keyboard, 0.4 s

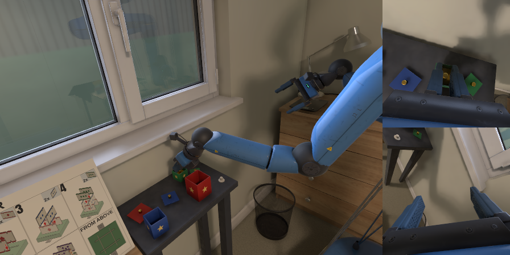R 365 331 885, -76 57 31, -28 -72 63, 94. L -107 510 726, -49 77 42, 66 0 76, 18. Base. Camera 593, -5 42 91, 99 11 0

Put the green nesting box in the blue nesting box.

L> a3 r27 s18 e1 z3
